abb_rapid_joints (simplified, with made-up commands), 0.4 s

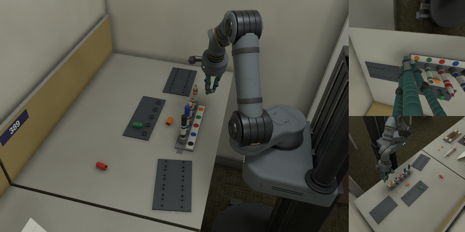R joints -47 112 30 103 -15 36 64, 341 -297 860, 6 -26 -96, -72 65 -23, 25. Torso joints 673. Base. Camera 223 851 1705, 17 -73 -66, -97 -26 3
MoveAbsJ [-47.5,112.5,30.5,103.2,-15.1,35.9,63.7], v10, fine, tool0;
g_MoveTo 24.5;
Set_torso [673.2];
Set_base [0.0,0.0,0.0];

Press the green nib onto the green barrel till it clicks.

MoveAbsJ [-38.1,89.3,30.6,93.7,-39.1,71.2,49.9], v300, fine, tool0;
g_MoveTo 21.2;
